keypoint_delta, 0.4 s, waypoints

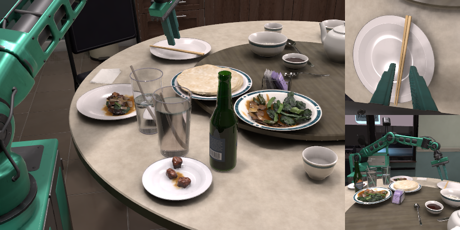R -15 513 1479, 17 94 29, -47 34 -81, 28. Camera 589, -2 49 87, 100 4 0

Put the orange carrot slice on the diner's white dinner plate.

R509490480505500502496503492
